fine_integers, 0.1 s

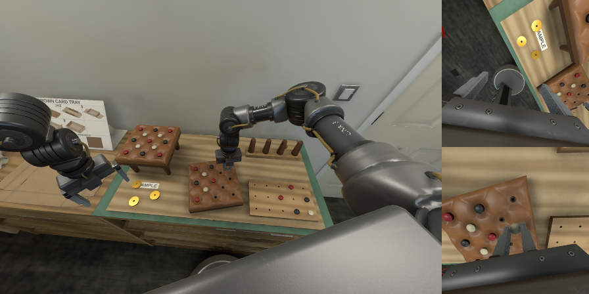R 519 -167 116, 0 0 -100, -15 -99 0, 22. L 441 271 284, 0 0 -100, 48 -88 0, 110. Base. Head -16 49. Camera 126 -21 746, 63 -18 -75, -27 -96 0
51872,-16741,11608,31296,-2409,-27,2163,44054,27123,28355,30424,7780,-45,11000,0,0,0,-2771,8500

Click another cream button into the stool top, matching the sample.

53311,-13913,11192,31310,-2391,49,0,44016,27097,28364,30419,7778,-46,11000,9,0,1,-2761,8498
